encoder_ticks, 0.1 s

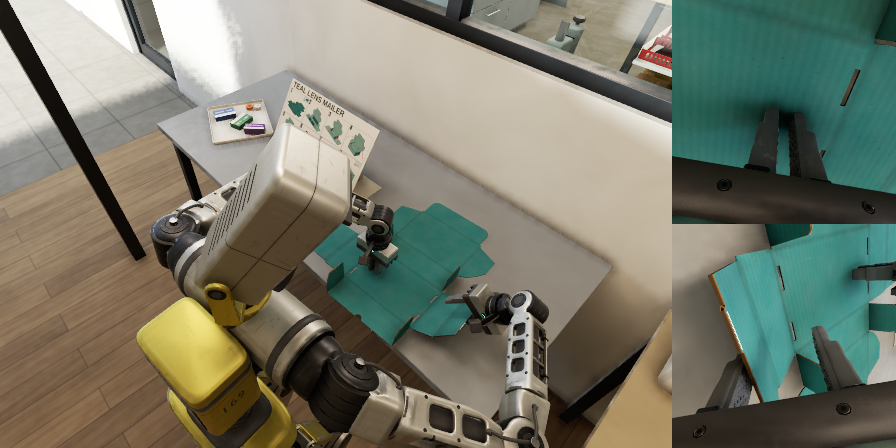R joints 52 58 -57 86 108 -73 19, 468 -236 870, 2 64 -77, 2 77 64, 51. L joints 83 11 -107 74 88 -71 63, 477 27 795, 0 0 -100, 3 100 0, 11. Torso joints 389. Base. Camera -140 -371 1791, 50 45 -74, 67 -74 0
2639,2704,1400,3029,3279,1217,2260,51,2990,2177,831,2892,3050,1246,2760,11,389,0,0,2048

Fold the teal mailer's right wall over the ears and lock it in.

2674,2684,1403,3069,3264,1205,2337,50,2979,2173,826,2881,3047,1255,2756,12,388,0,0,2048
